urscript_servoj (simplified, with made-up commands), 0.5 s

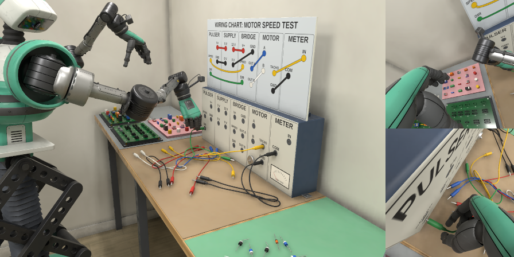R joints 70 20 -54 60 34 -101 139, 652 -211 76, 33 25 -91, -25 -90 -34, 3, tips 15 34 124, 16 60 125, 6 44 74, -10 40 66, -21 39 59. L joints 91 9 -55 97 47 -115 65, 489 -39 353, 0 0 -100, -100 0 0, 96, tips 15 12 123, 21 -106 124, 4 -106 125, -13 -107 122, -28 -104 102. Torso joints 253. Base. Camera -320 -1164 510, 67 67 -31, 70 -71 -1
right: servoj([1.2171, 0.3521, -0.9457, 1.0469, 0.5953, -1.7640, 2.4184])
right: rq_move(246)
right: set_thumb([0.015, 0.034, 0.124])
right: set_index([0.016, 0.060, 0.125])
right: set_middle([0.006, 0.044, 0.074])
right: set_ring([-0.010, 0.040, 0.066])
right: set_little([-0.021, 0.039, 0.059])
left: servoj([1.5935, 0.1612, -0.9563, 1.6991, 0.8240, -2.0011, 1.1309])
left: rq_move(0)
left: set_thumb([0.015, 0.012, 0.123])
left: set_index([0.021, -0.106, 0.124])
left: set_middle([0.004, -0.106, 0.125])
left: set_ring([-0.013, -0.107, 0.122])
left: set_little([-0.028, -0.104, 0.102])
set_torso([0.253])
set_base([0.000, 0.000, 0.0000])

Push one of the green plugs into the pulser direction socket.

right: servoj([1.2107, 0.3271, -0.9525, 0.9990, 0.5811, -1.7267, 2.4165])
right: rq_move(242)
right: set_thumb([0.015, 0.032, 0.125])
right: set_index([0.015, 0.061, 0.125])
right: set_ring([-0.010, 0.041, 0.066])
